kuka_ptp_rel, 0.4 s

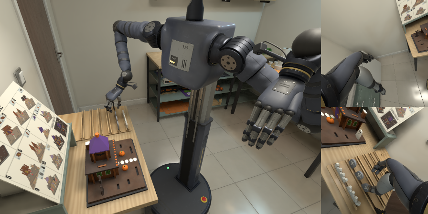R joints 48 91 -117 130 -28 -43 104, 276 -371 107, 5 -9 -99, 100 8 4, 43, tips 15 17 125, 24 76 125, 6 76 125, -10 40 66, -21 39 60. L joints -22 56 73 139 86 -109 17, 288 426 448, 0 0 -100, -100 0 0, 96, tips 15 12 123, 21 -106 124, 4 -106 125, -13 -107 122, -28 -104 102. Torso joints 900. Base. Camera 720 514 731, -58 -61 -54, -73 68 3

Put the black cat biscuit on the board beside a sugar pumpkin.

R: PTP_REL {A1 4.37, A2 10.45, A3 -8.76, A4 -11.35, A5 -19.02, A6 12.82, A7 39.68}
L: PTP_REL {A1 0.17, A2 0.44, A3 0.23, A4 -0.08, A5 0.41, A6 -0.23, A7 0.35}
SET_torso({t1 -2.3})
